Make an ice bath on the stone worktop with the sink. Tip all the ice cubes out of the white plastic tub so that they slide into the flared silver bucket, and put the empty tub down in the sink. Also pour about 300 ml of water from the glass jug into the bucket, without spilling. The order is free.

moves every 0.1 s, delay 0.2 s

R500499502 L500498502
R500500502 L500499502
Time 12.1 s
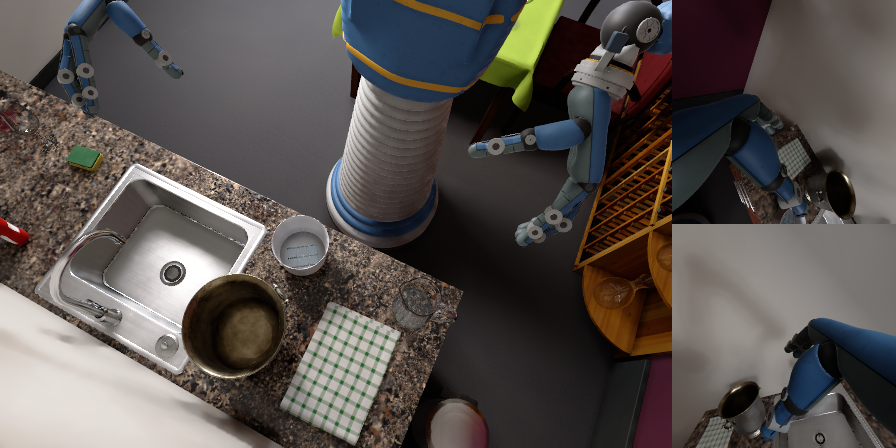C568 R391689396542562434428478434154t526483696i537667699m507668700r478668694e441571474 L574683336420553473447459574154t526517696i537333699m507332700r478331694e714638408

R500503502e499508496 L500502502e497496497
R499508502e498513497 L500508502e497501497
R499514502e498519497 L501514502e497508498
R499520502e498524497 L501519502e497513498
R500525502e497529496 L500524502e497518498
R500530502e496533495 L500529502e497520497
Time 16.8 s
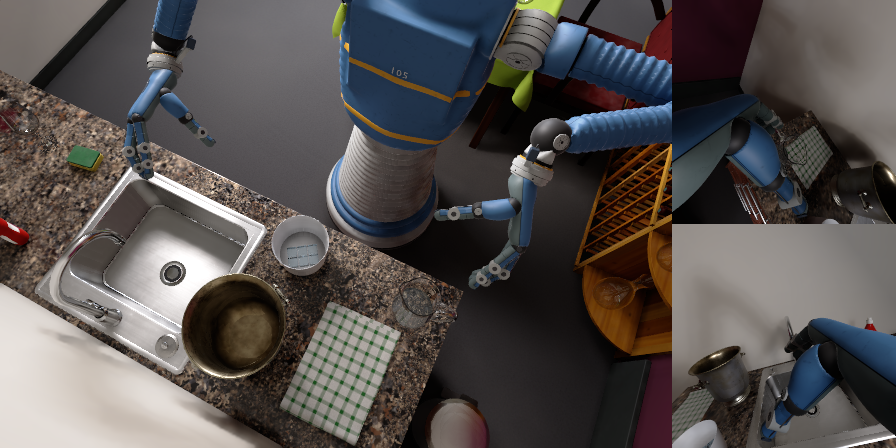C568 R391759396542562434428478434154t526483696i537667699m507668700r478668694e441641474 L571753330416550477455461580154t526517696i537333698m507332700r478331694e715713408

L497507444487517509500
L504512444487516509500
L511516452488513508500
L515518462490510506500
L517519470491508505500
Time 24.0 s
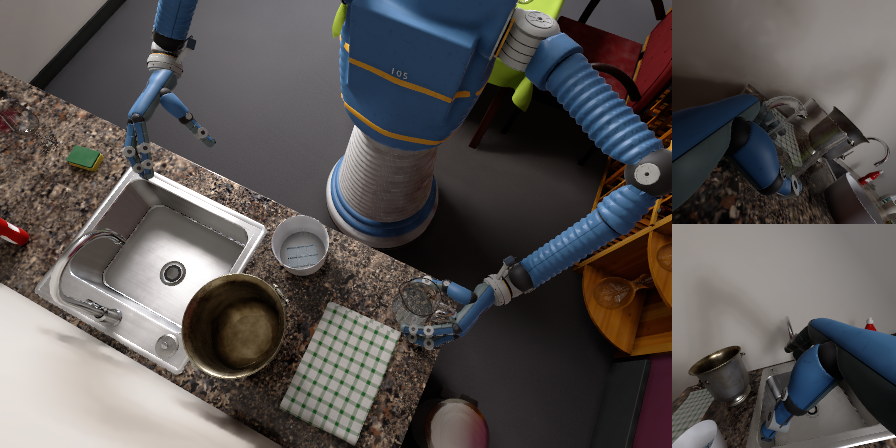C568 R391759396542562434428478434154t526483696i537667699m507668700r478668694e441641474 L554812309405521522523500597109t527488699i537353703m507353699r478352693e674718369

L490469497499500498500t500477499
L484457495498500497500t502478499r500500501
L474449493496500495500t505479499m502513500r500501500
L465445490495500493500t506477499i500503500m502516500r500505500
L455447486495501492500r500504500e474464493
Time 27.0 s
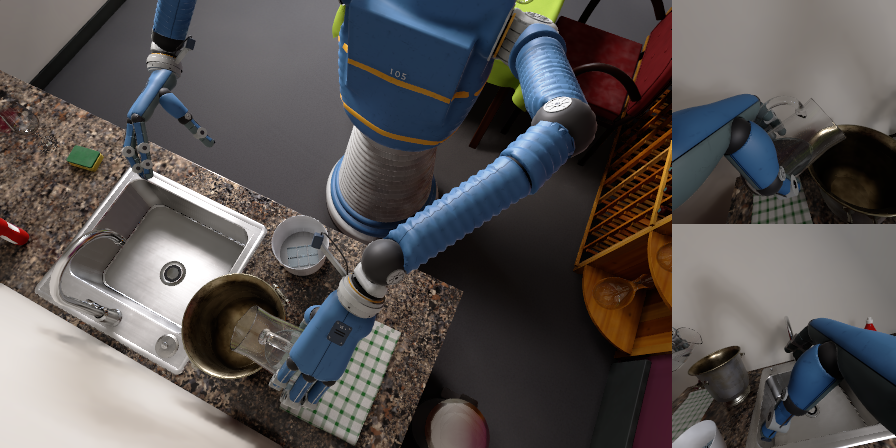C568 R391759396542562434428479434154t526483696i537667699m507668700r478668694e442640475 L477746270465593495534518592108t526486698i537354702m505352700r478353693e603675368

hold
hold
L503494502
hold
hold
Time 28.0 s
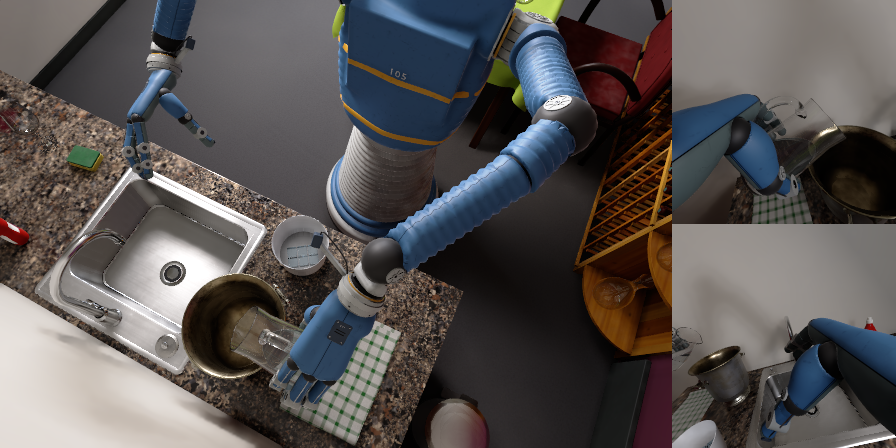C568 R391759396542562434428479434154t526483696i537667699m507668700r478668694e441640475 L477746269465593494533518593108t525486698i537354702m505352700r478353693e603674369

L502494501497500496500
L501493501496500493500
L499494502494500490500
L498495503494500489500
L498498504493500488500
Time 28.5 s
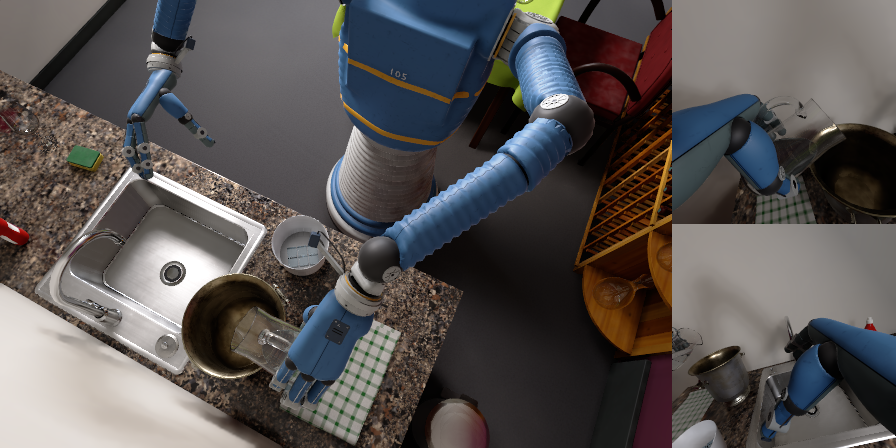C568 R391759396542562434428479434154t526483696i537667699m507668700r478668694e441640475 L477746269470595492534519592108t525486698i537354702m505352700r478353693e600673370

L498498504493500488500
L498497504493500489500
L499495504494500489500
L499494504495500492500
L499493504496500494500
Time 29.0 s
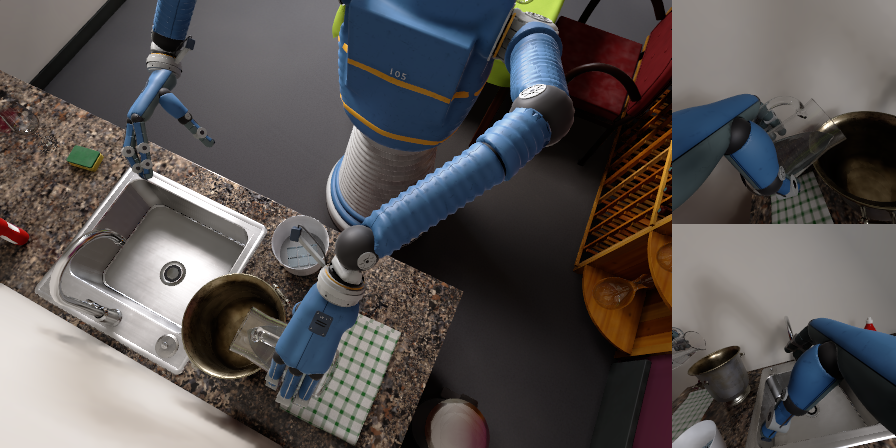C568 R391760396542562434428479434154t526483696i537667699m507668700r478668694e442640475 L476747269485598485537520591108t525486698i537354702m505352700r478353693e591671373

L500493503497500496500
L501492503497500496500
L501493503
L501493503498500497500t498476498
L500493503498500497500
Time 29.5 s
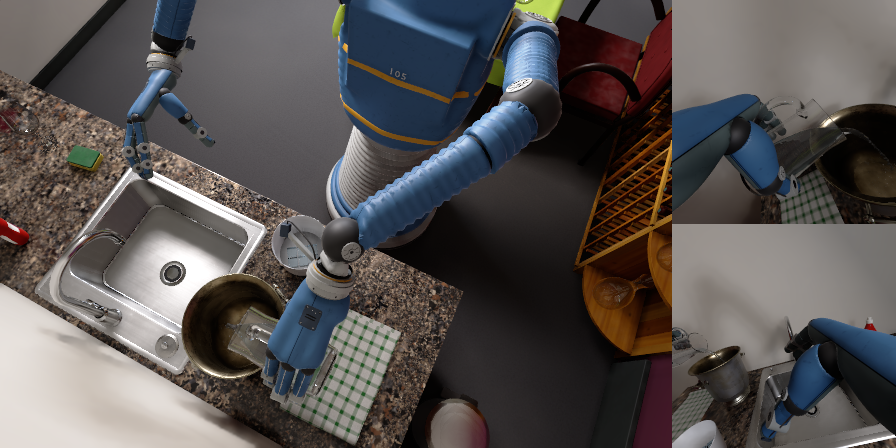C568 R391759396542562434428479434154t526483696i537667699m507668700r478668694e442640475 L476747270492598481539521590108t526486698i537354702m506352700r478353693e586670375

L500493503498500497500
L500493503498500497500
L500494503498500497500
L500493503498500497500
L500493503498500497500
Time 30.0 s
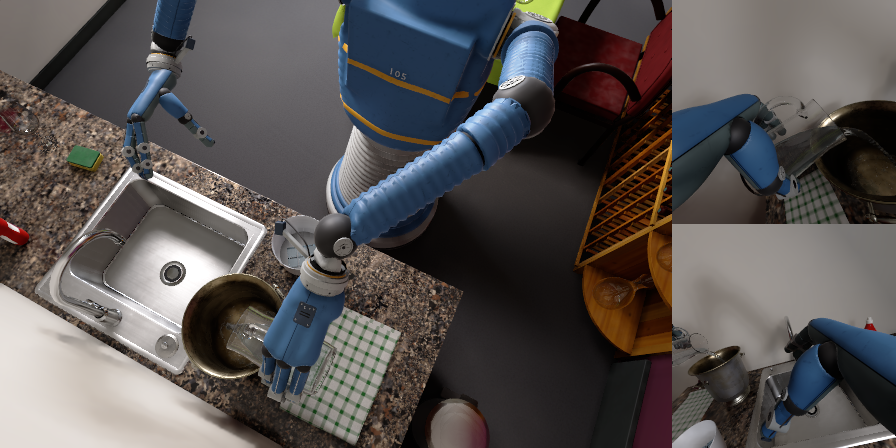C568 R391759396542562434428479434154t526483696i537667699m507668700r478668694e442640475 L475747270497598479540520590108t525486698i537354702m506352700r478353693e583670376

L500493503497501497500
L500493504497501497500
L500493504498500497500
L500492504498500497500
L500491503498500497500
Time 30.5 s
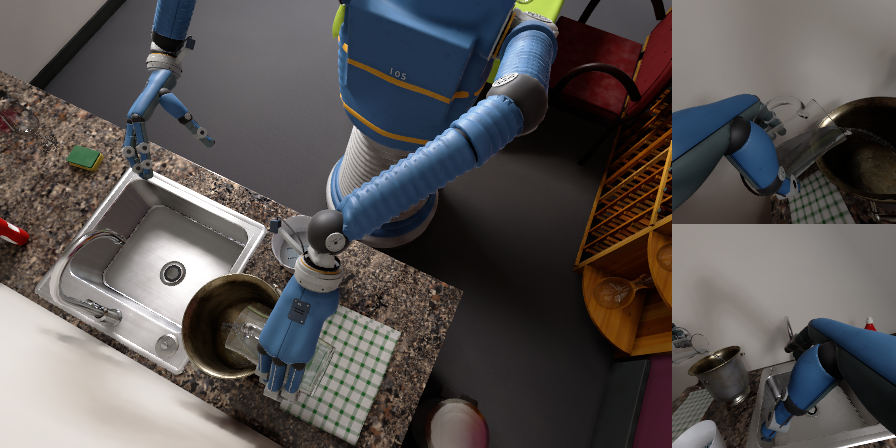C568 R391759396542562434428479434154t526483696i537667699m507668700r478668694e442640475 L475746270501597476541521589108t525486698i537354702m506352700r478353693e581670378

L500491503498500497500
hold
hold
hold
hold
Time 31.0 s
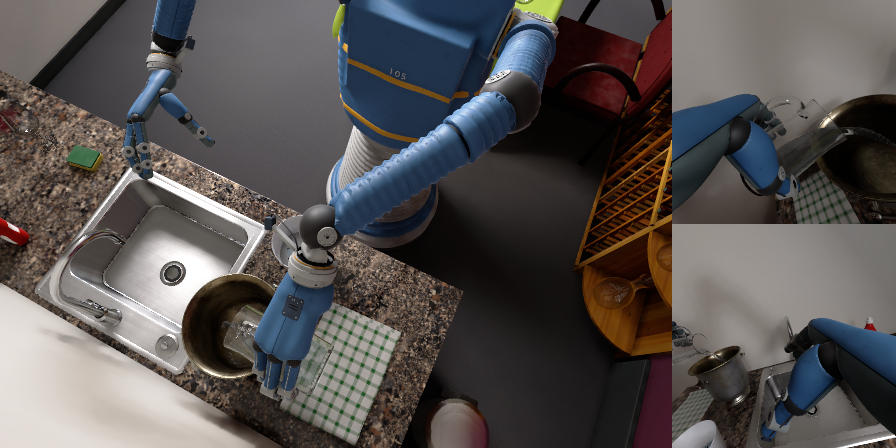C568 R391759396542562434428479434154t526483696i537667699m507668700r478668694e442640475 L474745271505597475542521588108t525486698i537353702m506352700r478353693e578670379

hold
hold
hold
hold
hold
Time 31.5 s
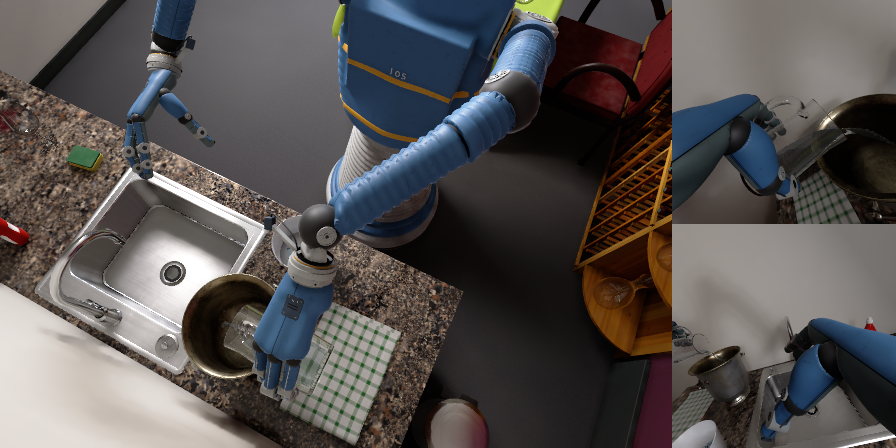C568 R391759396542562434428479434154t526483696i537667699m507668700r478668694e442640475 L474745271505597475542521588108t525486698i537353702m506352700r478353693e578670379

hold
hold
hold
Lt497476498i500504501
hold
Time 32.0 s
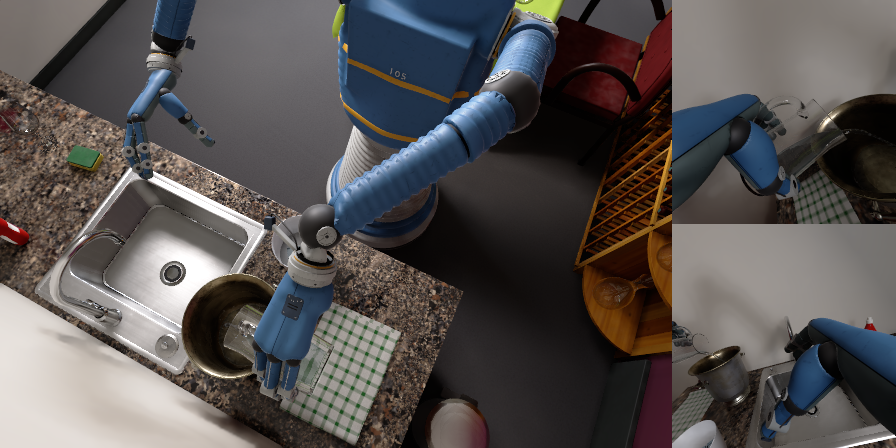C568 R391759396542562434428479434154t526483696i537667699m507668700r478668694e442640475 L474745271505597475542521588108t525486698i537353702m506352700r478353693e578670379

hold
L504496501501500504500
L507498499504500508500
L511500497506500513500e517511484
L513501496508500517500e525513480
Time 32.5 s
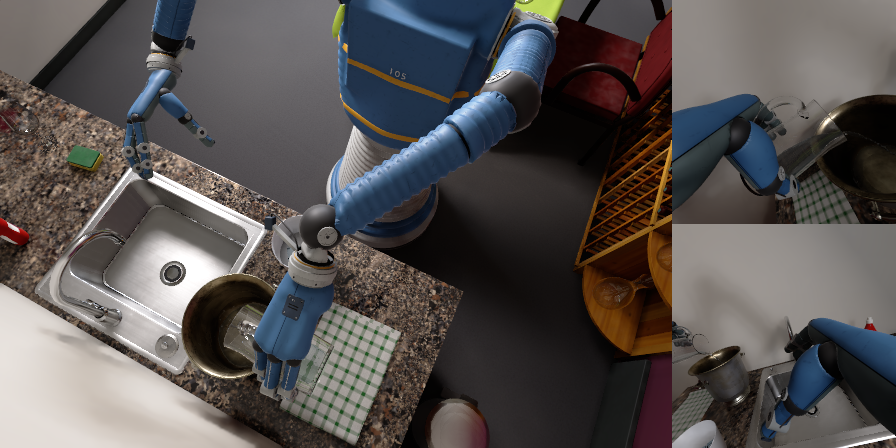C568 R391760396542562434428479434154t526483696i537667699m507668700r478668694e442640475 L474745271502597476541521589108t525486698i538353702m506352700r478353693e580670378

L514500496510500520500e532515478
L513498497511500522500e536518477
L514498500512500523500e540522475
L515500503512500523500e542523477
L518507507512500524500e546523478
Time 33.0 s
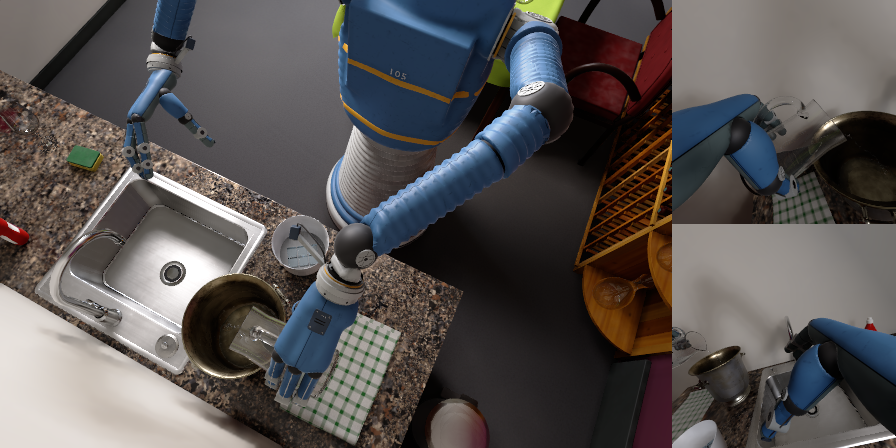C568 R391759396542562434428479434154t526483696i537667699m507668700r478668694e442640475 L477747269477597488536520591108t524486698i537353702m506351700r478353693e596671372

L522514512512500524500
L528523516512500523500
L533528520512500523500t500477498r500505501
L542533525512500522500
L547535529512500522500
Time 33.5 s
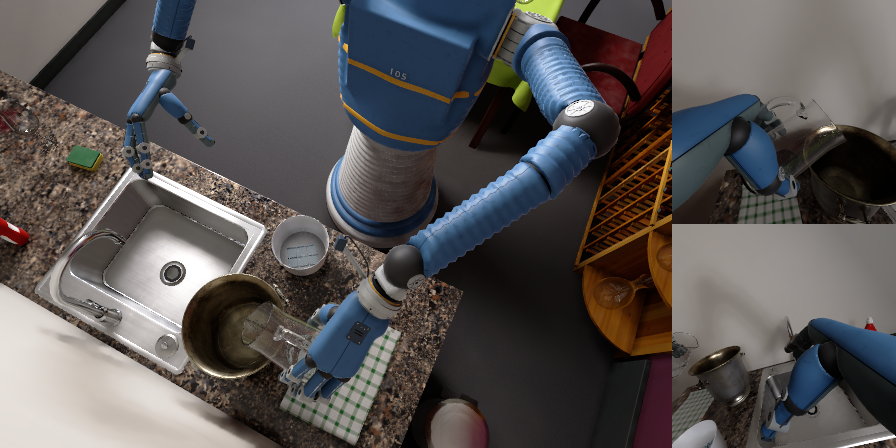C568 R391759396542562434428479434154t526483696i537667699m507668700r478668694e441641475 L484754274448585501530517594108t523486698i537353702m506351700r478352693e618676366

L548533531511500519500e541511496
L544529530510501516500t502476498r500504500e525501501
L541526529509500513500
L545532532509499514500
L551537535510499515500
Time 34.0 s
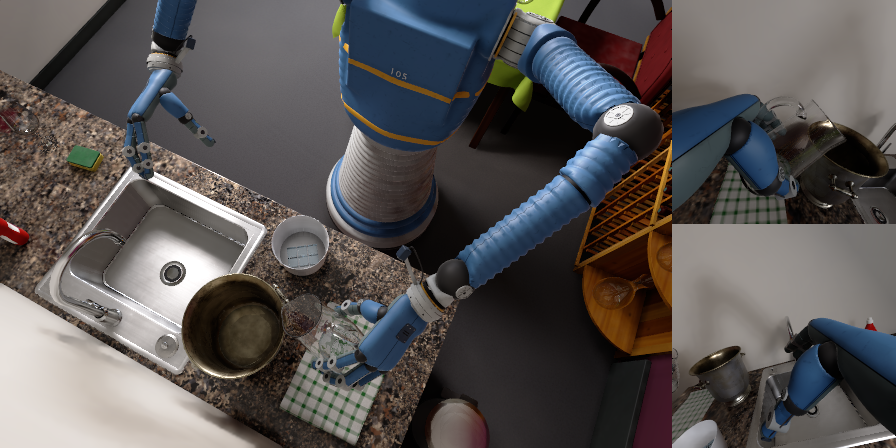C568 R391759396542562434428478434154t526483696i537667699m507668700r478668694e441641475 L500765282427567512527513595108t523486698i537354702m505351700r478352694e634675367

L555539536511501517500
L559540536511501518500
L560539534510502517500e562562496
L561538532509501516500t503476498i500503500e557560501
L560537529508501515500e548554504
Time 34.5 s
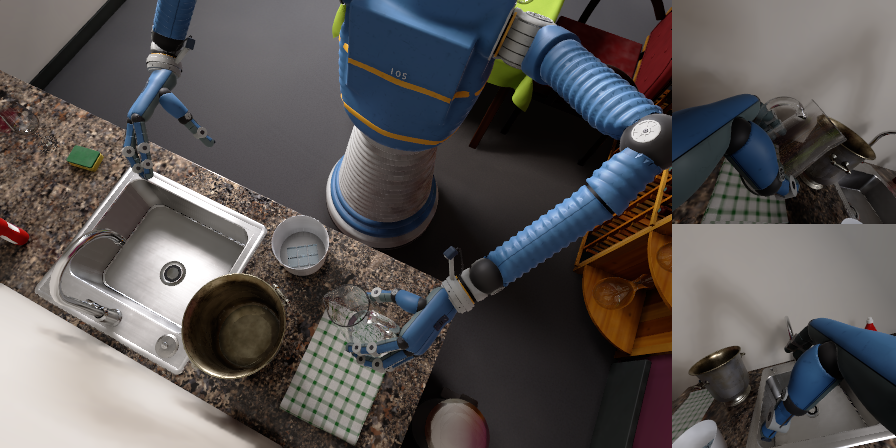C568 R391759396542562434428479434154t526483696i537667699m507668700r478668694e441641475 L521780294413547516522507597108t523486698i537354702m505351700r478352694e657689367

L560538527508501513500e539546506
L558538526507502511500e529537506
L555538525506502510500e522534505
L547537522505502508500e511530501
L537536518505501507500t503477499i500504501
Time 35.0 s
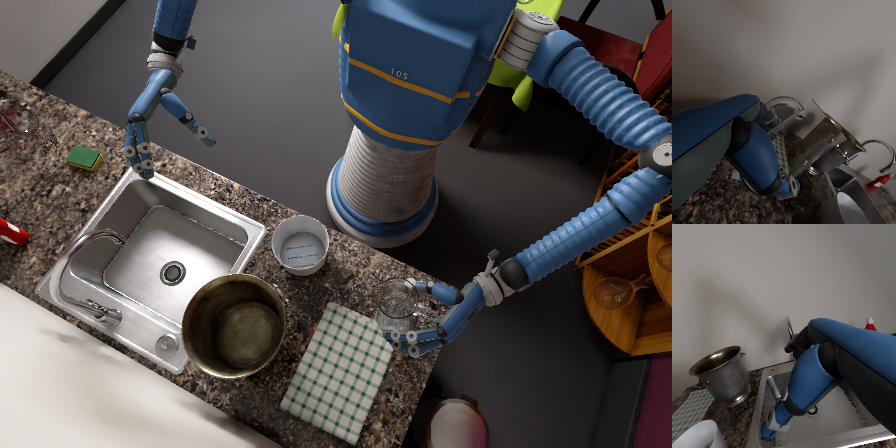C568 R391759396542562434428478434154t526483696i537667699m507668700r478668694e441641475 L544795304406529520521503598108t524486698i537353702m505351699r478352694e676707371

L524532513
L513527509
L505520506
L501516504
L501513503
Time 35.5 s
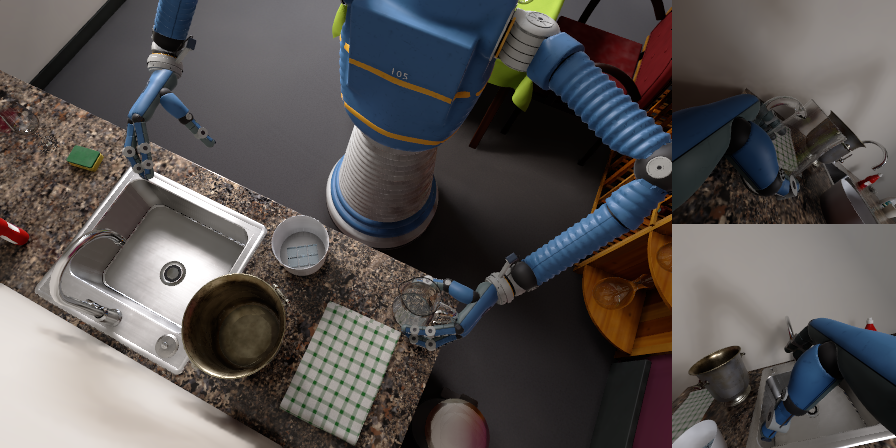C568 R391759396542562434428478434154t526483696i537667699m507668700r478668694e441641475 L554808308405521521522501598108t524486698i537353702m505351699r478353694e678716371

L500511503
L500507502
hold
hold
hold
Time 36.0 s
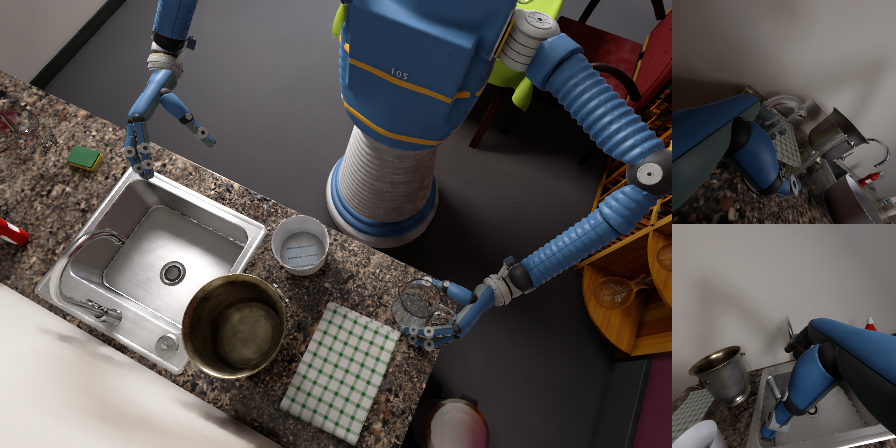C568 R391759396542562434428478434154t526483696i537667699m507668700r478668694e441641475 L554812308405521522522501598108t526486698i538353702m506351699r478353694e676719370

hold
hold
Ri500501500
Rt500494498i500508497m500504498r500501499
Rt500483491i500515491m500512492r500509495
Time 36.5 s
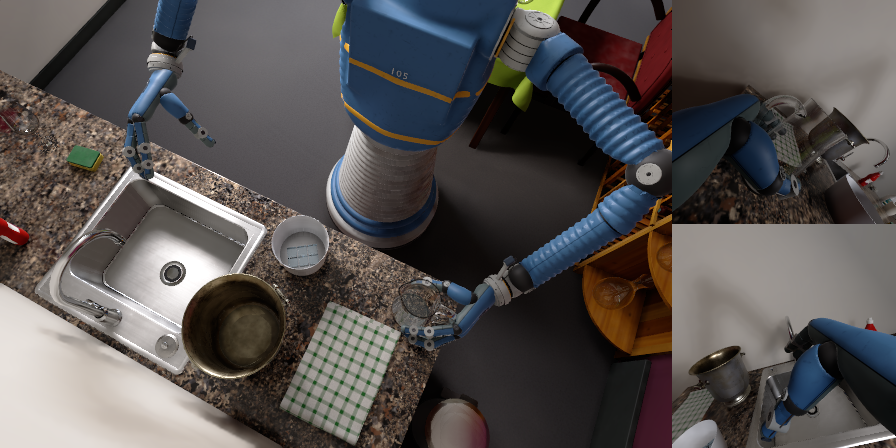C568 R391759396542562434428478434154t526483696i537667698m507668700r478668694e441641474 L554812308405521521522501598108t527486698i538353702m506351699r478353694e675719370

Rt502473484i500529479m500525482r500521486
Rt503473480i500525479m500527478r500526482
Rt499484486i500516486m500517485r500523481
Rt498491491i500508491m500510490r500512488
Rt495497496r500507492
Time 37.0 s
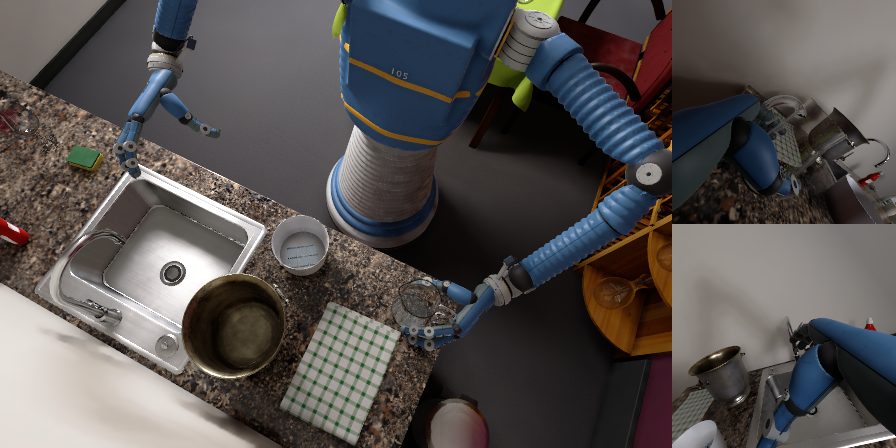C568 R391759396541562434428478435154t529451676i537697677m507696677r478695675e441641474 L554812308405521521522501598108t527486698i538353702m506351699r478353694e675719370

Rt500499497
L500496502500500499500t499477498
hold
hold
hold
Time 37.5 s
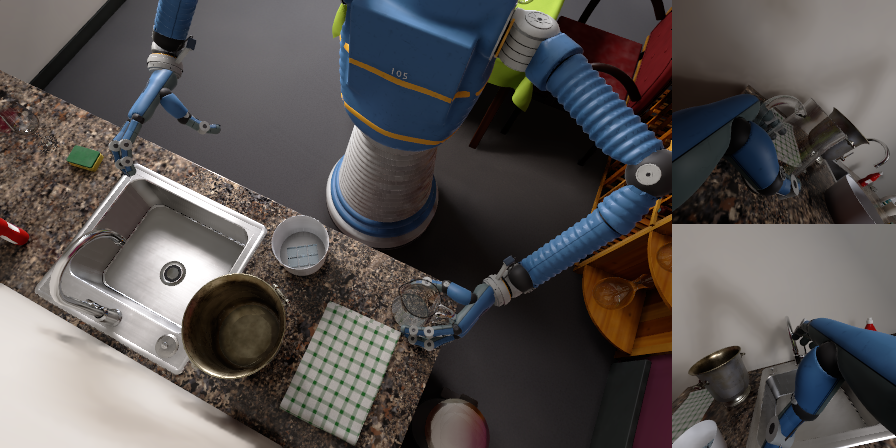C568 R391759396542562434428478434154t526449672i537700672m507701673r478702667e441641474 L554812308404520521522501598108t526486698i538353702m506351699r478353694e676720370

L500496502500500499500
Rt500499499
hold
L500496502499500499500
hold
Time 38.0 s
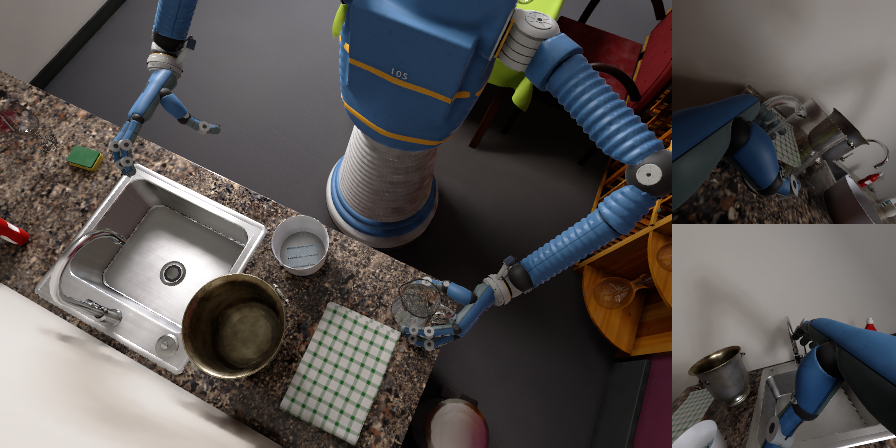C568 R391759396542562434428478434154t526449672i537700672m507701673r478702667e441641475 L554812308404520521522501598108t525486698i537353702m506351699r478353694e676720370

L500496502500500499500
hold
hold
Rt501501501i500499501m500500501r500499501 Lt500478499r501504500
Rt501506504i500491510m500491510r500491509 L499498501499500500500t500490500i500502500m500506500r500502500
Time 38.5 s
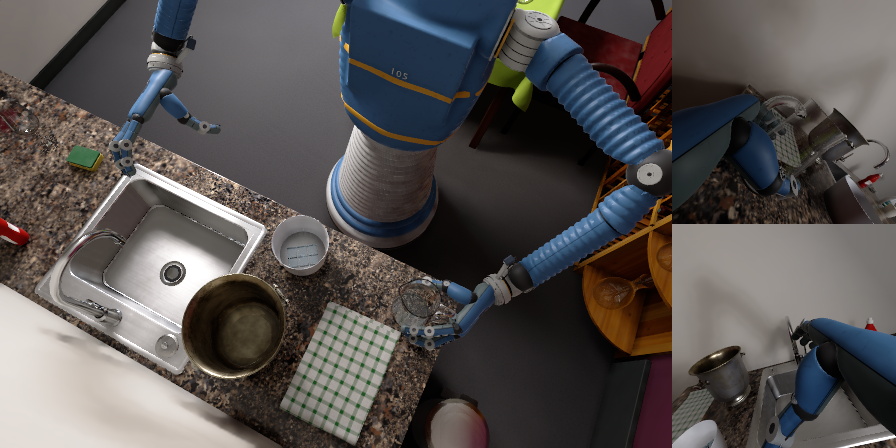C568 R391759396542562434428478434154t526449672i537700672m507701673r478702667e441641475 L554812308404520521521500598108t525486698i537353702m506351699r478353694e676720370

Ri500490510m500490510r500490510 Lt501500500i500499500m500499500r500499500
Rt500505504i500494505m500494505r500495505 Lt500501500i500498500m500498500r500498500
Rt500503506i500496503m500497503r500497503 Lt500502500i500499501m500497500r500497500
Rt500503505i500499501m500499501 Lt500503500i500501501m500496500r500496500
Rt500502504i500501500m501500500r500498502 Lt501514500i500494500m501492500r500492500
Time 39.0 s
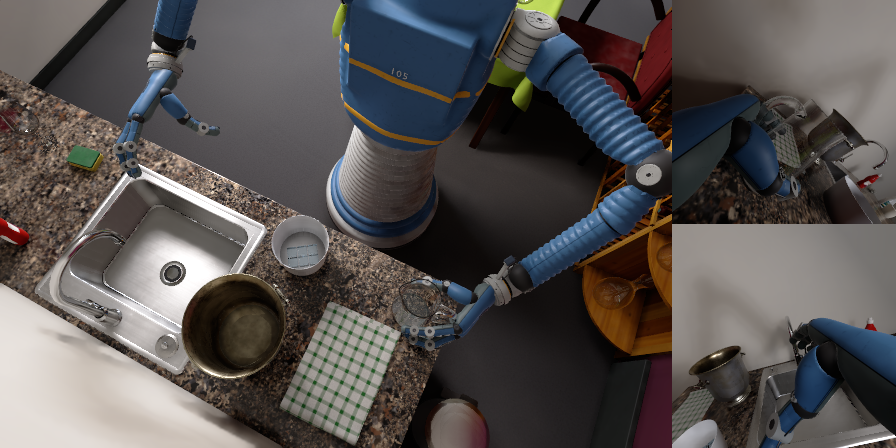C568 R391759396542562434428478434154t527456678i537692681m507692682r478694676e441641475 L555812308404519521521501598113t525489698i537351702m505349699r478351694e676720370

Rt500503502i500498501m500498501 Lt502522500i500489498m501490500r500490500
Rt499500500i500499500m500499500 L499499503i499484496m501494500
Rt500500499i500498501 Lt501509500i500486496m501499500
Rt500499499i500501500 Lt500502500i500490497m501499500r500497500
R506502500500501499500t501500500i500501500 L506498500500501498500t500506498i500497499m500493500r500491500
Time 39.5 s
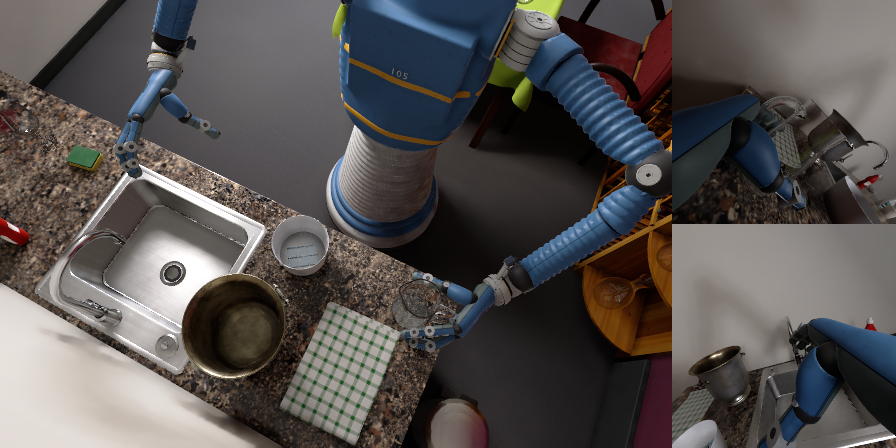C568 R391759396542562434428478434154t526459682i537689682m507690683r478692678e441641475 L555812308404519521521501598148t526511698i537335699m507339700r478340694e676720370

R515508497500502499500 L516499498500501497500i500501500r500492500
R528515492501504498500 L531497493i500502501
R540521488502505497500 L546494490m500498500
R549525485502507496500e526507470 L556489487
R555528484502507496500e531510466 L562486486
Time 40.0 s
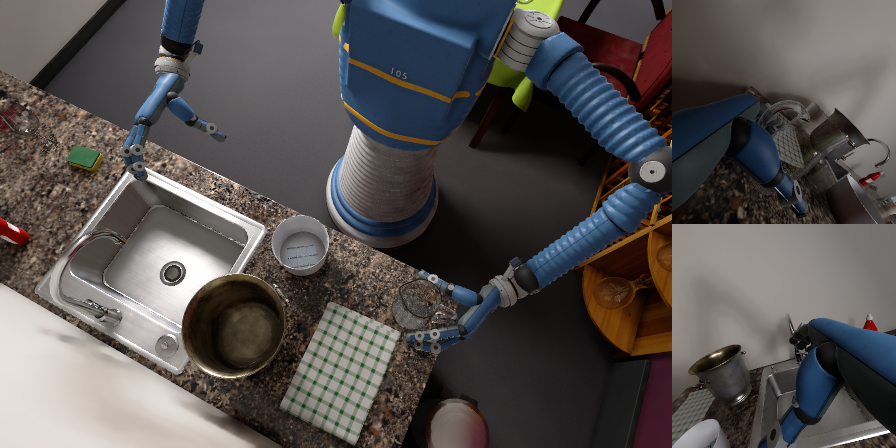C568 R398763394540562433425480437154t526459682i537691682m507690683r478692678e445641472 L562811307405521522522500598154t526517696i537333698m507333700r478332694e679718372

R557531484503507496500e534512463 L564483485
R558532483503507495500e536514463 L564480485
R558533483503507495500e537516463 L562479486
R558533483503507495500e540518464 L558479487
R558532483503507495500e543519466 L550482490
